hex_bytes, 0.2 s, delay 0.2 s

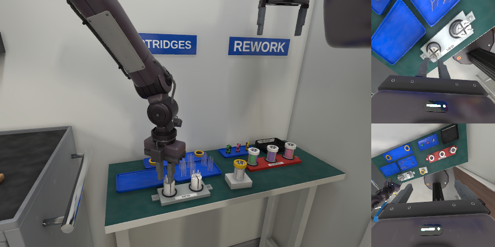R 286 -57 683, 0 100 0, 100 0 8, 110. L -53 358 514, 1 100 3, 89 0 -47, 25. Base. Camera 439, 1 34 94, 100 -2 0

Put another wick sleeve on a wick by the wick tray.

8008008008008008000007F9801810800800800CAF800800800
